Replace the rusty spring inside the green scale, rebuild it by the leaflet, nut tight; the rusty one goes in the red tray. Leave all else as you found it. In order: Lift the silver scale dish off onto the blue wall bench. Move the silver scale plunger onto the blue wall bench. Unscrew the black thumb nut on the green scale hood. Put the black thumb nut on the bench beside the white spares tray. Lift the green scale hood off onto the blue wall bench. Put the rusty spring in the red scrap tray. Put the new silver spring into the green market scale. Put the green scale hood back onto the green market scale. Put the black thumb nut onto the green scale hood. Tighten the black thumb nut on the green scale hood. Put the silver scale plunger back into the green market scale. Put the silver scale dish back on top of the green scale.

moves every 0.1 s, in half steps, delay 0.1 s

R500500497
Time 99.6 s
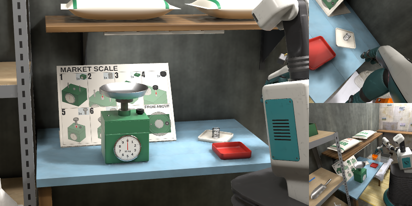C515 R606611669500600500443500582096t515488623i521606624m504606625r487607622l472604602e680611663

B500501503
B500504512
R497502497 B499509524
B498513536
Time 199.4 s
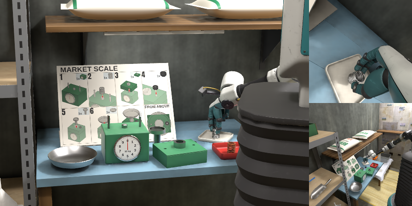C515 R561647707500600500479500598024t515526624i524565625m507565625r490540566l479539560e617570627

Rt502518494i498490497m499490496l501500497
Rr500500497l501500497
Rt501519494i499489497m500490496r500500497l501501497
R503500503
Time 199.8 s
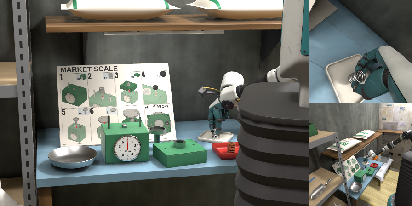C515 R561647707500600500479500598021t516528624i523563625m506564625r490540562l479539556e617570627

R501486504r500500497l500500498
R498472501m500490497r500500497l500500498
R489468494
R474472483
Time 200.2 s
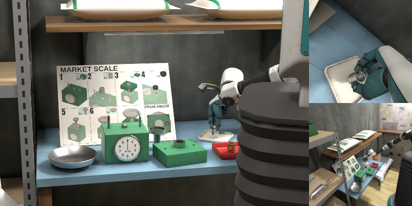C515 R560642706500600500479500598021t515527624i524563625m506563625r491540558l479540553e620567629

R451470468500502500500i498490497r499501498l500501498
R432466456
R424462449499502498500
R421460449499502498500r500502499l500501499
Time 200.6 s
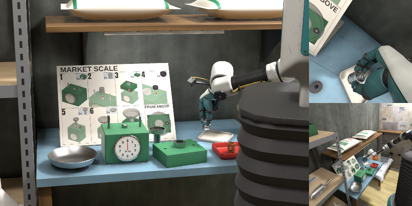C515 R547635698500600500480500598021t515527624i524563625m506563625r490541557l479541551e618569629

R420460448
R420460448500502500500
R421460449
R421458452498502501500
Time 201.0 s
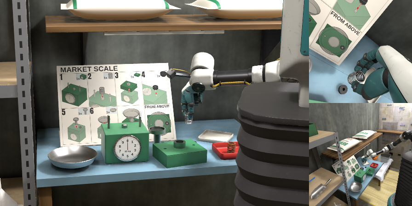C515 R529626686500600500481500598021t515527624i524563625m506563625r490542556l478542551e607576624

R421454452498502501500
R421452455500502500500
R423450458500502500500
R423450458500502500500
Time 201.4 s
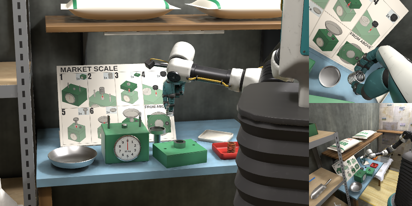C515 R512615676500600500483500599021t515527624i524563625m506563625r490542556l478542551e589582616

R423450461500502500500
R419450459500504500500
R417462456
R417478450498502501500
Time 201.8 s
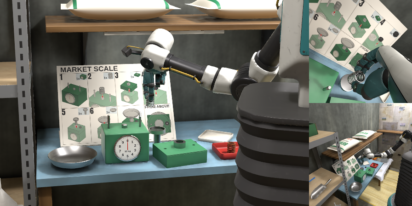C515 R495605667500600500485500599021t515527624i524563625m506563625r490542556l478542551e568581607

R424506449498504501500
R434528452500504500500
R452540460
R472534477
